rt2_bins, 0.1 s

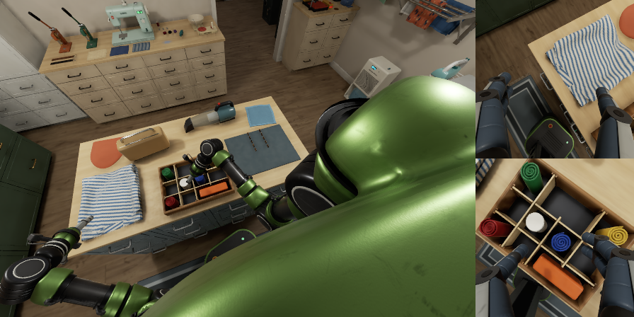R 505 -58 158, 35 18 -92, 46 -89 0, 83, tips 0 -51 145, 12 49 147, -12 50 147. L 466 434 245, 40 31 -86, 63 -77 1, 126, tips 0 75 145, 12 -74 147, -12 -74 147. Base. Head -34 60. Camera 90 -38 933, 41 -28 -87, -56 -83 0

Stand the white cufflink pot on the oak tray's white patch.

0 121 110 133 129 129 112 86 128 128 128 128 128 128 128 128 128 128 128 128 128 128 128 0 128 128 128 128 128 128 128 128 128 128 128 128 128 128
